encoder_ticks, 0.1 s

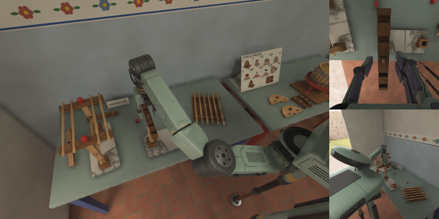R joints -67 110 75 68 75 110 13, 724 292 1058, 0 0 -100, -34 -94 0, 52. Torso joints 619. Base. Camera 349 509 1590, 49 -41 -76, -64 -77 0
1283,3302,2906,2825,2906,3301,2201,52,619,0,0,2048

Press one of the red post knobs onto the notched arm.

1328,3341,2903,2778,2891,3332,2169,52,619,0,0,2048
